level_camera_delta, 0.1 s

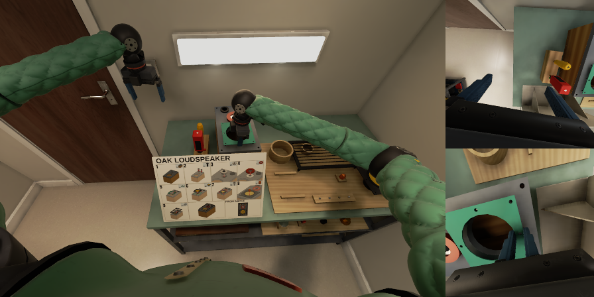R 75 588 515, 0 100 0, 9 0 -100, 17. L -301 425 609, 0 100 0, 99 0 -13, 110. Base. Camera 781, 0 78 63, 100 0 0

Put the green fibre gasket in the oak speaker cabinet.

R500504500500500500483 L500500500500500500500 B500500500
